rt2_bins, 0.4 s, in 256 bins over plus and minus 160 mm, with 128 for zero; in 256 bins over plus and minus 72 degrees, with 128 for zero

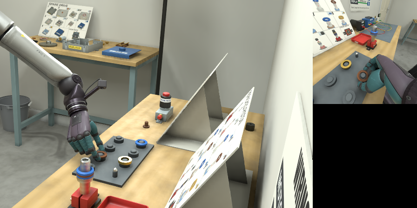R 511 -177 29, 34 -41 -85, -75 -66 2, 25, tips 15 17 125, 15 71 126, 6 43 74, -10 40 66, -21 39 59. Base. Camera -58 -939 536, 68 65 -34, 71 -70 8

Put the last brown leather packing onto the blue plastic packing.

0 128 128 128 128 128 128 236 129 136 127 129 120 126 128 128 125 128 128 126 129 128 126 128 128 128
